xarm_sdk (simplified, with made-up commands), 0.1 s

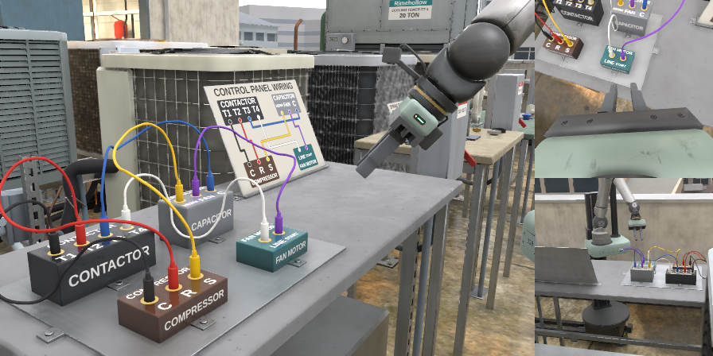R 491 117 161, 63 -14 -77, -22 -98 0, 23. Base. Camera 641 851 328, 0 -97 -25, -100 0 1
arm.set_servo_cartesian([491.0, 117.4, 160.6, 179.8, -40.0, -12.6])
arm.set_gripper_position(181)
base.move(0.0, 0.0, 0.0)

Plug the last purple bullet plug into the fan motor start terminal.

finish()
